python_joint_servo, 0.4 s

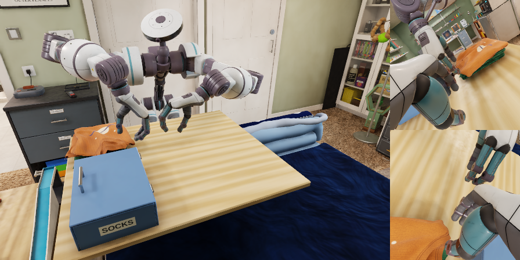R joints -22 136 58 85 122 -75 -46, 792 -290 969, -9 -40 -91, 21 89 -41, 46, tips 21 25 153, 30 91 155, 6 92 154. L joints 119 27 -71 84 114 -57 -39, 802 -116 964, 1 -34 -94, -4 94 -34, 45, tips 22 -25 153, 30 -90 154, 6 -91 154. Torso joints 268. Base. Camera 1668 -309 1407, -84 28 -46, 33 94 -2
right.servo_j([-0.378, 2.370, 1.019, 1.479, 2.131, -1.307, -0.795])
right.gripper.move(0.046)
right.move_thumb(0.021, 0.025, 0.153)
right.move_index(0.030, 0.091, 0.155)
right.move_middle(0.006, 0.092, 0.154)
left.servo_j([2.071, 0.473, -1.231, 1.469, 1.992, -1.000, -0.672])
left.gripper.move(0.045)
left.move_thumb(0.022, -0.025, 0.153)
left.move_index(0.030, -0.090, 0.154)
left.move_middle(0.006, -0.091, 0.154)
torso.move(0.268)
base.move(0.000, 0.000, 0.000)

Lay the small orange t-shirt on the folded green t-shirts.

right.servo_j([-0.369, 2.389, 0.981, 1.482, 2.106, -1.278, -0.650])
right.gripper.move(0.047)
right.move_thumb(0.021, 0.024, 0.154)
right.move_index(0.030, 0.091, 0.154)
right.move_middle(0.005, 0.092, 0.154)
left.gripper.move(0.046)
